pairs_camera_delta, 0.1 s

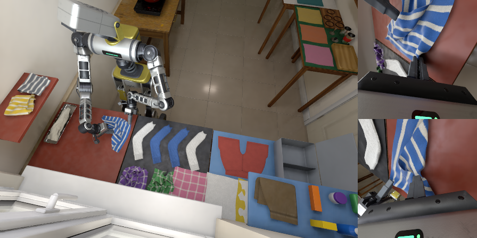R -480 94 1243, 44 20 88, -80 52 28, 0. L -367 25 1290, -20 93 32, 17 -29 94, 3. Base. Camera 1980, 2 -44 -90

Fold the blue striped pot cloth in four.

R: position x=+9 y=-7 z=-2 | L: position x=+0 y=+0 z=+0 rotation rx=-0.1 ry=+0.0 rz=+0.0 grip=-3 | base forward=+0 left=+0 turn_left=+0.0
